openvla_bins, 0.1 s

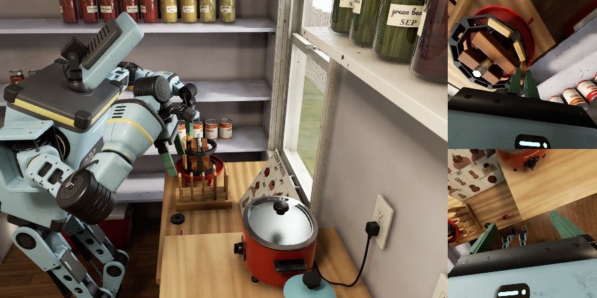R -130 32 1056, 25 87 43, -8 46 -89, 110. L -169 -80 1872, -2 89 46, -66 -36 66, 9. Base. Camera 1004, 1 -89 -46

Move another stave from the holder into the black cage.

128 128 128 128 128 128 255 128 132 131 128 128 128 0 128 128 128
